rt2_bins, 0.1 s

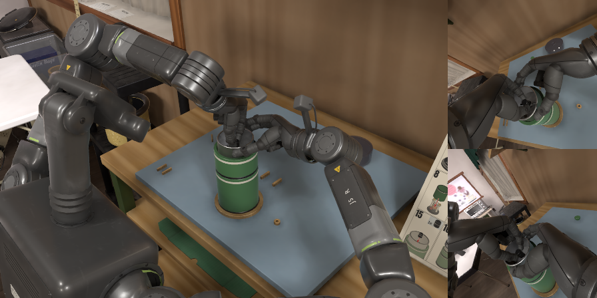R 446 -9 197, -58 72 -38, 78 62 -1, 71, tips 15 5 124, 24 92 125, 6 90 125, -10 42 56, -22 42 51. L 438 2 197, 0 0 -100, -91 -40 0, 4, tips 16 -33 124, 16 -59 125, 6 -45 63, -10 -43 56, -22 -41 51. Base. Camera -84 -587 745, 52 62 -59, 74 -67 -6

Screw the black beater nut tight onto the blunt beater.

0 128 128 128 128 128 128 106 128 128 128 128 128 128 128 128 128 128 128 128 128 128 128 128 128 127 128 128 128 255 128 128 128 128 128 128 128 128 128 128 128 128 128 128 128 128 128 128
